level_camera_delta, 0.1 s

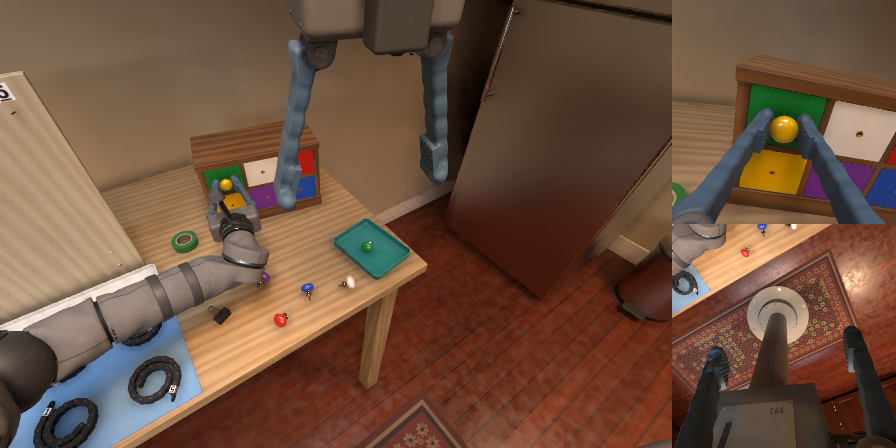R 24 175 238, 0 100 0, 96 0 27, 124. L -260 480 622, -36 1 93, 93 -3 36, 24. Camera 1430, 0 70 71, 100 0 0

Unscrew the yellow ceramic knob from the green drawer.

R500500500 L500500501523499439494
